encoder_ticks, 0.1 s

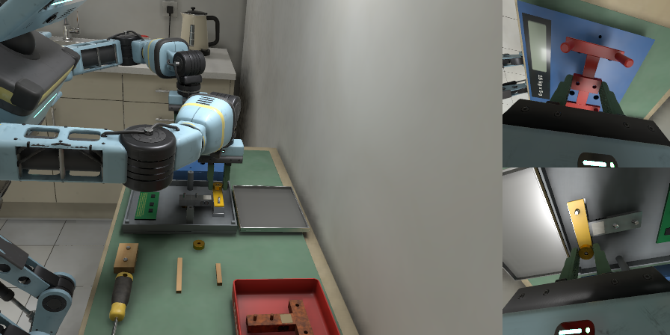R joints 117 2 -86 68 -95 92 154, 560 33 869, 0 1 -100, -100 -2 0, 27. L joints 125 56 -89 112 -86 93 -35, 482 272 916, 1 0 -100, 100 -1 1, 50. Torso joints 357. Base. Camera 465 -927 1393, 16 89 -43, 99 -14 9
3374,2075,1074,2822,967,3095,3804,27,3468,2680,1038,3318,1065,3108,1655,50,357,0,0,2048

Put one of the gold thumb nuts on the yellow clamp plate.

3374,2073,1074,2817,969,3099,3798,36,3468,2681,1038,3319,1066,3109,1655,40,357,0,0,2048
